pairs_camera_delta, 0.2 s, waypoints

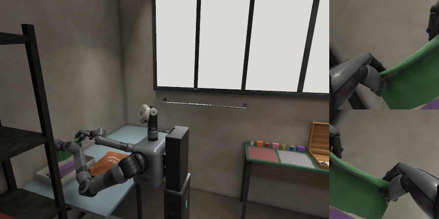R -732 255 1532, -70 69 21, -68 -72 12, 1, tips 17 38 122, 24 56 124, 6 56 125, -13 50 120. L -810 296 1367, -59 62 52, 67 73 -12, 1, tips 17 -39 122, 24 -57 125, 6 -56 124, -13 -50 119. Base. Camera 1680, -1 -97 -26

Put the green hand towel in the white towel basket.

R: position x=-12 y=+3 z=+5 grip=-1 thumb thumb_x=+2 thumb_y=+17 thumb_z=-7 index index_x=-1 index_y=-12 index_z=-5 middle middle_x=+0 middle_y=-5 middle_z=-2 ring ring_x=+0 ring_y=+0 ring_z=+0 | L: position x=-13 y=+4 z=+4 rotation rx=-0.2 ry=+0.1 rz=-0.5 grip=-1 thumb thumb_x=+2 thumb_y=-17 thumb_z=-7 index index_x=-1 index_y=+13 index_z=-5 middle middle_x=+0 middle_y=+5 middle_z=-2 ring ring_x=+0 ring_y=+0 ring_z=+0
